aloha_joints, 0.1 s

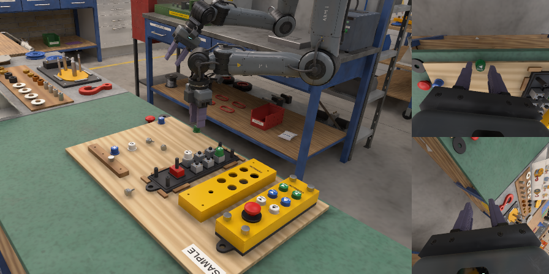R joints 1 15 -21 109 -27 -69 121, 489 -117 184, 52 15 -84, 77 35 53, 38. L joints -9 2 -23 97 25 -88 35, 355 140 52, 0 0 -100, -59 80 0, 37. Torso joints 652. Base. Camera 239 1216 565, 7 -88 -47, -99 -10 5
[-0.150, 0.044, -0.399, 1.692, 0.433, -1.532, 0.604, 0.40, 0.016, 0.262, -0.373, 1.899, -0.463, -1.209, 2.110, 0.40, 0.652, 0.000, 0.000, 0.000]

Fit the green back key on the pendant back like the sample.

[-0.145, 0.029, -0.384, 1.644, 0.421, -1.498, 0.592, 0.40, 0.016, 0.262, -0.373, 1.899, -0.463, -1.209, 2.110, 0.40, 0.652, 0.000, 0.000, 0.000]
